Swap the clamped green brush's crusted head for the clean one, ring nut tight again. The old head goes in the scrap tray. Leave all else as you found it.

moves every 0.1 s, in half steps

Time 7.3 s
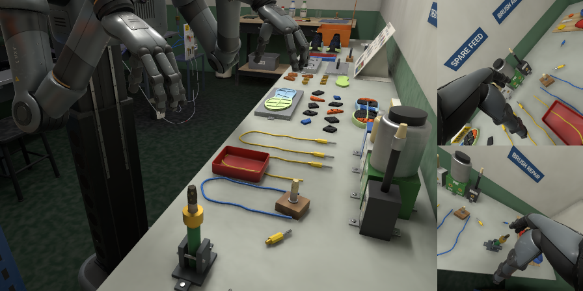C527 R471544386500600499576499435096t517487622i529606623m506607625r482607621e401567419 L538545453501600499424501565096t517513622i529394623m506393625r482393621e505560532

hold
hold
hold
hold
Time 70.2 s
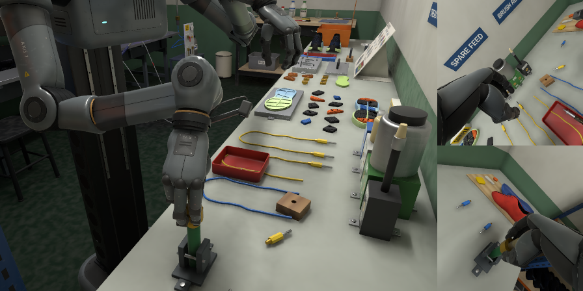C527 R490588359499600503473503404026t516525623i525567624m506568624r486543556e414562411 L538545453501600499424501565034t517478623i526428624m506428624r487460567e522540550

R499504501499566501500
hold
R497502503
R497502503501502501500
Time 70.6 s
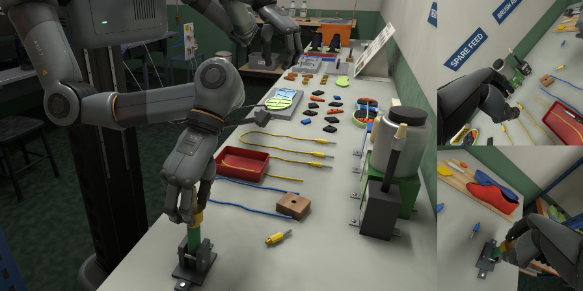C527 R490588359500600503446502416026t516525623i525568624m506568624r486543556e422560414 L538545453501600499424501565034t517478623i526428624m506428624r487460567e522540550

hold
hold
R497500503496500499500t504526492i499486496m500488496
R496498504494498498500t501509498i500495499m500496499
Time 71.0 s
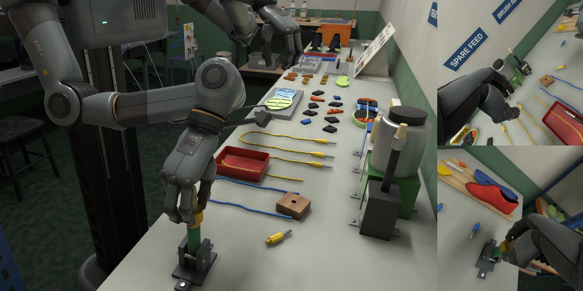C527 R490588359500600502446501416026t517525623i525568625m506569624r486543556e422560414 L538546452501600499424501565034t517478623i526428624m506428624r487460567e522540550

R497498503496492499500t500499500i500501500m500501500
R497498503499482501500t499499500i500501500
R497500503501458501500t499498500i500501500m500502500e457508486
R499500501504432501500t499498500i500501500m500502500
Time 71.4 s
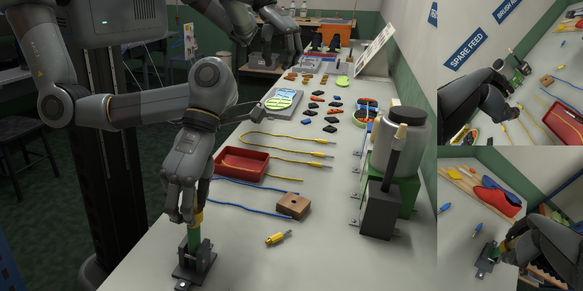C527 R490588360500600500455500411031t517523624i526571625m506570625r486543556e417562413 L538546452501600499424501565034t517478623i526428624m506428624r487460567e522540550

R500500500506410500500t500493500i500504500m500505500r500499502
R500502500507396501500t500493500i501507500m500507500r500499505e404498466
R500502500508390499500t500495500m500505500r500497506
R500500500510388498500i500502500m500501500r500498506 L501500501
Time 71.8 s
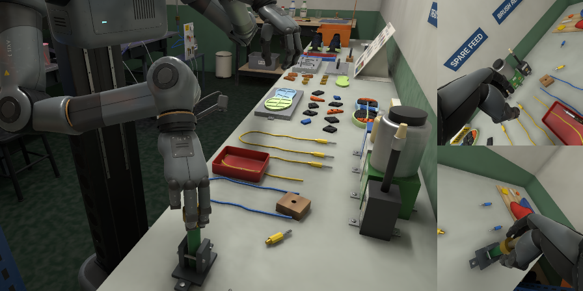C527 R490588360497600504533504406044t517517624i526577625m506577625r487541560e398561406 L538545453501600499424501565034t517478623i526428624m506428624r487460567e522540550

R500500500508388497500r500499505
R499500499510388495500m500499500r500500504
R500498497510388495500t500501500
R498498496509390492500r500500502
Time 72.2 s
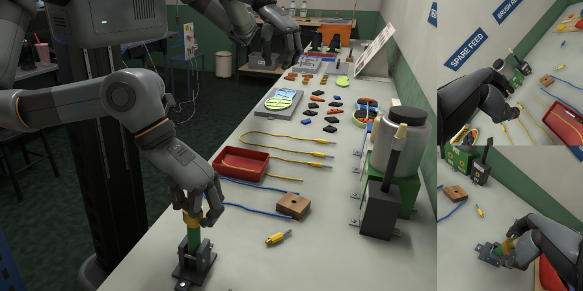C527 R490588360494600505593508463044t517516624i526577625m506576625r487540566e386553394 L538545453501600499424501565034t517478623i526428624m506428624r487460567e522540550

R500498494508390491500
R500498494508390491500
R501496496507390493500e560462457 L500500500
R501496499505388491500
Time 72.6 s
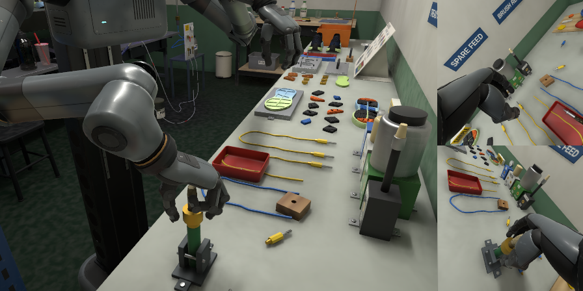C527 R489588360495600505590503544043t517517624i526577625m506576625r487540567e392543383 L538545453501600499424501565034t517478623i526428624m506428624r487460567e522540550

R503496500505388491500
R501496499501388493500 L500500500
R501496501500388494500
R501496501500388494500
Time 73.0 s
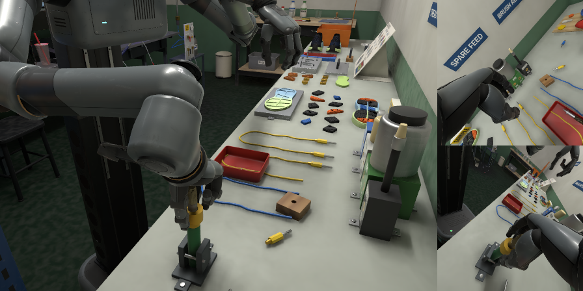C527 R490588360498600502527499596043t517517624i526577625m506576625r487540567e412535378 L538545453501600499424501565034t517478623i526428624m506428624r487460567e522540550

R501496501498386496500e593440495
R500496500497394497500e577428488
R497494495497436500500
R498496496499478501500
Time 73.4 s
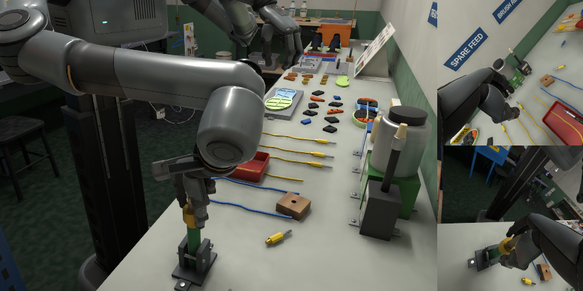C527 R490588360501600500458500591043t517517624i526577625m506576625r487540567e427523377 L538546453501600499424501565034t517478623i526428624m506428624r487460567e522540550

R499498499
hold
hold
hold
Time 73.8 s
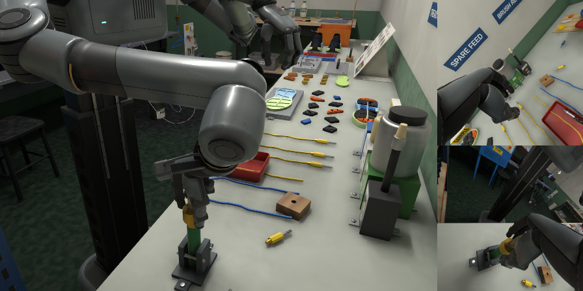C527 R490587360500600500457500590043t517517624i526577625m506576625r487540567e427523377 L538545452501600499424501565034t517478623i526428624m506428624r487460567e522540550

Re502514507
hold
R500502503e503514508
hold
